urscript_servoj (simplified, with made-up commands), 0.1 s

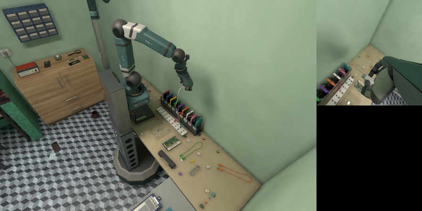R joints 54 -14 124 51 32, 295 -273 554, 13 37 -92, 15 -93 -35, 4, tips 19 33 107, 18 59 108, 7 45 62. Torso joints 806. Base. Camera -286 -880 1249, 37 58 -73, 85 -52 1
servoj([0.9445, -0.2404, 2.1567, 0.8924, 0.5568])
rq_move(246)
set_thumb([0.019, 0.033, 0.107])
set_index([0.018, 0.059, 0.108])
set_middle([0.007, 0.045, 0.062])
set_torso([0.806])
set_base([0.000, 0.000, 0.0000])

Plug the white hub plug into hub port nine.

servoj([0.7649, -0.2632, 2.1558, 1.0619, 0.6241])
rq_move(255)
set_thumb([0.021, 0.057, 0.091])
set_index([0.023, 0.037, 0.092])
set_middle([0.007, 0.045, 0.063])
set_base([0.000, 0.000, 0.0006])
